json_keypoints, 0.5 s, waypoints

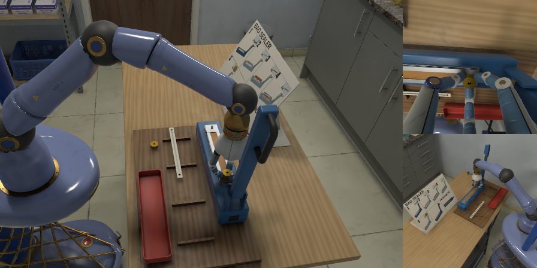R 605 105 106, 0 0 -100, -7 -100 0, 20, tips 0 -18 146, 14 9 146, -17 8 146. Base. Camera 619 -519 818, -11 72 -68, 97 21 7
{"arm": {"points": [605.2, 104.8, 226.0, 606.1, 124.9, 106.1, 603.4, 85.1, 106.0], "thumb": [0.0, -18.4, 146.2], "index": [14.1, 9.2, 146.2], "middle": [-16.6, 8.3, 146.3]}, "base": [0.0, 0.0, 0.000]}

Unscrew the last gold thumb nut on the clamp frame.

{"arm": {"points": [604.8, 104.8, 226.7, 593.9, 111.7, 106.8, 614.6, 98.3, 106.7], "thumb": [0.0, -2.5, 138.8], "index": [-3.8, -3.7, 134.2], "middle": [4.1, -1.4, 134.9]}, "base": [0.1, 0.0, 0.000]}
